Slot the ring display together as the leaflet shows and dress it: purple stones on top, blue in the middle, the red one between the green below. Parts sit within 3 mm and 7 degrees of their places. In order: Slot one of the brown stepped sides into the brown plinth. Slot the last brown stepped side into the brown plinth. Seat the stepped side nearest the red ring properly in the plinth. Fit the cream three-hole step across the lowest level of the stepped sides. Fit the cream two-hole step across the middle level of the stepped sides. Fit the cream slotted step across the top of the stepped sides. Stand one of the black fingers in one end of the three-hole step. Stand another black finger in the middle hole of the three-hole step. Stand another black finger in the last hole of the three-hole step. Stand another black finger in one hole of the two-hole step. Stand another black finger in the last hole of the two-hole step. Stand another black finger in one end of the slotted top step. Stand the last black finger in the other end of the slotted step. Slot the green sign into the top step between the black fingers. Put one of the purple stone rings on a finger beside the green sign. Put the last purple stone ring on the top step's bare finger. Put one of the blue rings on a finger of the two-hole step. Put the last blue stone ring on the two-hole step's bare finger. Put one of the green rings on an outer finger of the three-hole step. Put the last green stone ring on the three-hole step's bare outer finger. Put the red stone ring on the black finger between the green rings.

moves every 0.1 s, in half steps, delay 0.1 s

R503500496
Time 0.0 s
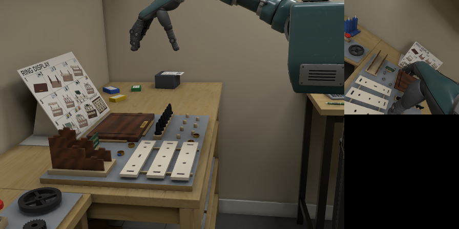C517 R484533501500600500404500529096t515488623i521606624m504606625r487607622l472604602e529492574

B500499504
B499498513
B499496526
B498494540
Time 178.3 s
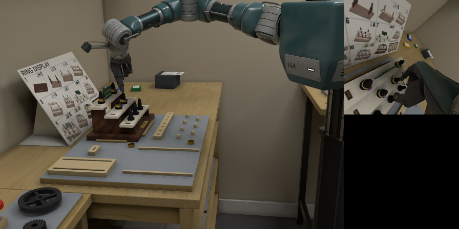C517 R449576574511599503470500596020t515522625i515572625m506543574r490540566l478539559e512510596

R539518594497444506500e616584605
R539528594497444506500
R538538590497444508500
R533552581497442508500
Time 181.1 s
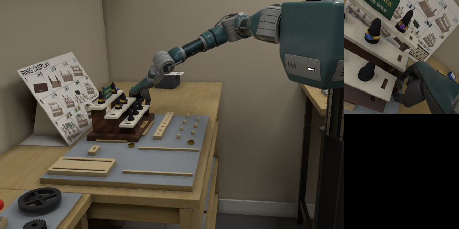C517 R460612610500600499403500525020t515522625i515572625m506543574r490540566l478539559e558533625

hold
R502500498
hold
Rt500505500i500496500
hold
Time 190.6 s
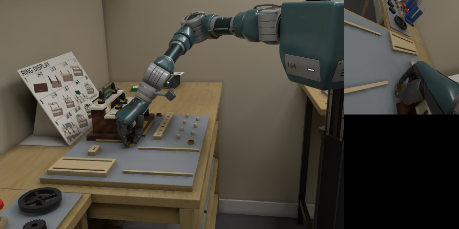C517 R459611528492599511420500440008t515531625i515563626m507543568r490541561l479540555e519530605

R501448506500570500500
R498446510502574500500
R497448516502576500500e472486473
R498450522502576500500e472484471
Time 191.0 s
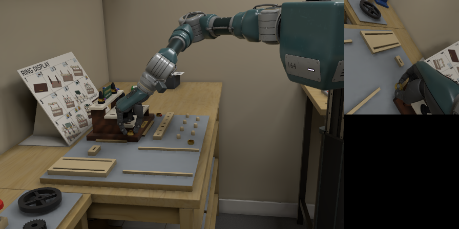C517 R459601530498599513401500483008t515531625i515563626m507543568r490541561l479540555e516530602

R499454528502574500500e476486474
R498456534502574498500e478490474
R496460538500576498500e480490476
R495466542500576498500
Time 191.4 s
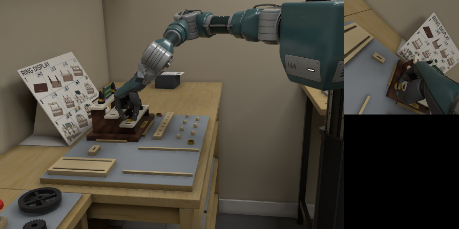C517 R459592535504599512406499534008t515531625i515563626m507543568r490541561l479540555e511527597

R497472544502574500500
R498476548502574500500
R497482552500576500500
R497490554500576498500
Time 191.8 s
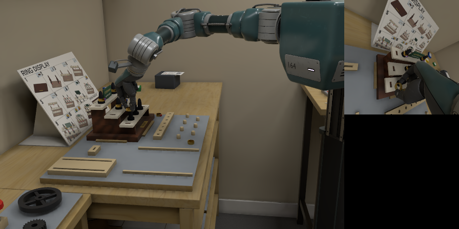C517 R458586544510599508436500577008t515531625i515563626m507543568r490541561l479540555e508526593

R498498548500568498500
R497506540502558498500
R500508526502542500500
hold
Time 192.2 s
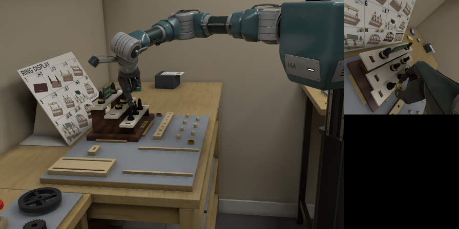C517 R457585554513599502479500598008t515531625i515563626m507543568r490541561l479540555e507527592

R504498501500506500500
R504498499500500500500
hold
hold
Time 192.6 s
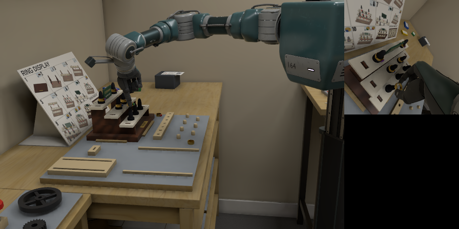C517 R457586556513599501488500599008t515531625i515563626m507543568r490541561l479540555e507528592

R502506498502500498500
R503514496e493498491
R503524496502500498500e491492490
R502530498e493488493
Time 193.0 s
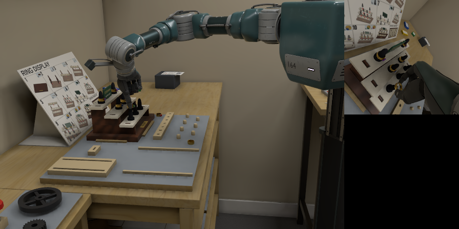C517 R457588556514599502488499599008t515531625i515563626m507543568r490541561l479540555e506528591

R502534500e495494495
R502532498e495500493
R502526498
R502518498
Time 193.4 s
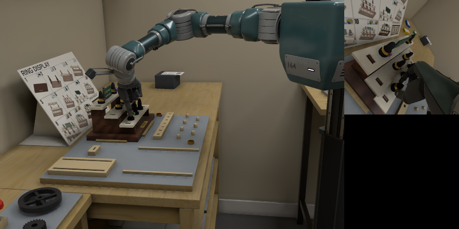C517 R457595556514599503488499599008t515531625i515563626m507543568r490541561l479540555e505526589

hold
hold
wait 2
R504500501
hold
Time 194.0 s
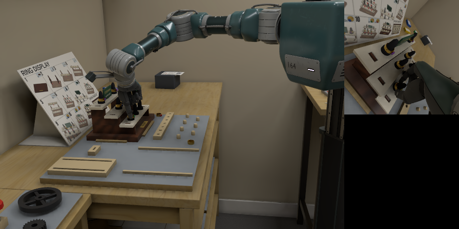C517 R457597556514599503488499599008t515531625i515563626m507543568r490541561l479540555e505527589

hold
R504498499
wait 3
Rt500503499i501496499
Rt500501500i500499500
Rt500499500i500501500
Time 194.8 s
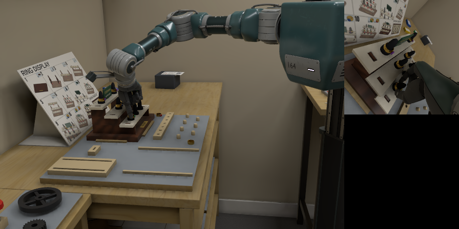C517 R457597556514599503488499599008t515530625i515563626m507543568r490541561l479540555e505527589

Rt500499500i499502500
Rt500498500i499503500
Rt500497500i500503500
Rt500495500i500505500m500500502r500500502l500500502
Ri500503499m500499503
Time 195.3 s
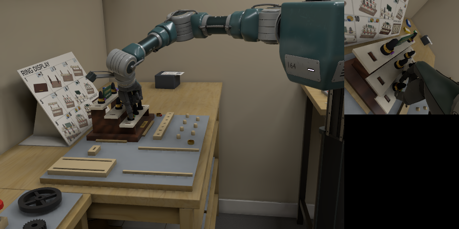C517 R457597556514599503488499599012t514527625i515566626m507543568r490541561l479540555e505527589

Rt501498499m500499503r499500503l500500503
Rm500500502
Rt501501499m500500502r500500502l500500502
Rm500500502r500500502
R502482500
